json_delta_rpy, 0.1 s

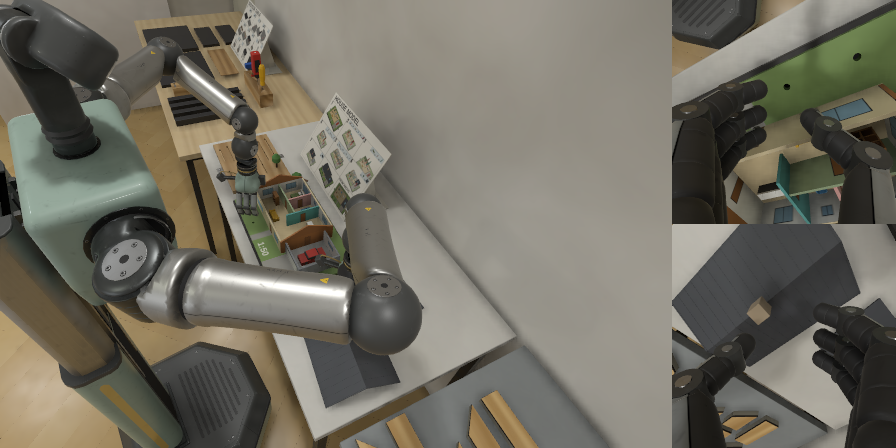R 462 -261 160, 0 0 -100, 75 66 0, 49, tips 0 -34 145, 23 32 146, 0 33 147, -23 33 147. L 415 237 77, -4 -5 -100, 61 79 -7, 28, tips 0 23 145, 23 -22 147, 0 -22 147, -23 -22 146. Base. Camera 102 -643 995, 41 54 -73, 83 -55 7

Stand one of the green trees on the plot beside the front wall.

{"left": {"position": {"x": 2.1, "y": 0.4, "z": 5.3}, "rotation": {"roll": 0.0, "pitch": 0.1, "yaw": 1.0}, "grip": 0.26, "thumb": {"thumb_x": 0.0, "thumb_y": 3.6, "thumb_z": -0.1}, "index": {"index_x": 0.0, "index_y": -2.9, "index_z": -0.1}, "middle": {"middle_x": 0.0, "middle_y": -2.3, "middle_z": 0.2}, "ring": {"ring_x": 0.0, "ring_y": -2.7, "ring_z": -0.1}}}
